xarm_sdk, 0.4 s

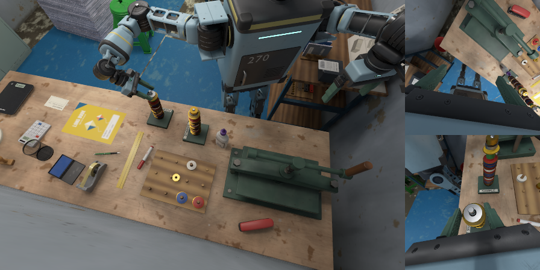R 87 -549 233, 17 69 -70, 97 -23 1, 50. L 427 61 496, 0 0 -100, 0 -100 0, 110. Base. Camera 694 -418 985, -42 7 -91, 20 98 -1
right.set_servo_cartesian([86.8, -549.5, 232.8, 179.3, -45.4, 77.3])
right.set_gripper_position(385)
left.set_servo_cartesian([426.7, 60.7, 496.0, -179.9, 0.1, 0.0])
left.set_gripper_position(850)
base.move(0.0, 0.0, 0.0)

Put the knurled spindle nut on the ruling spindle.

right.set_servo_cartesian([85.2, -561.5, 245.1, 179.3, -45.3, 77.2])
right.set_gripper_position(339)
left.set_servo_cartesian([426.8, 60.7, 496.0, -179.9, 0.1, 0.0])
